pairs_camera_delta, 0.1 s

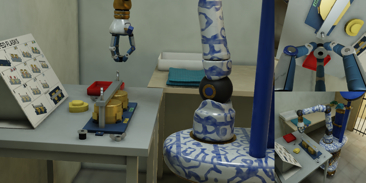R -66 -129 1499, -6 97 24, -99 -8 10, 17, tips 0 -17 146, 14 8 146, -14 8 146. Base. Camera 420, 2 -97 -24

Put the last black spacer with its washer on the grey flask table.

position x=+22 y=+5 z=+29 rotation rx=-0.2 ry=+0.2 rz=-0.7 grip=-15 thumb thumb_x=+0 thumb_y=+6 thumb_z=-2 index index_x=-7 index_y=-4 index_z=-4 middle middle_x=+7 middle_y=-4 middle_z=-4 | base forward=+0 left=+0 turn_left=+0.0
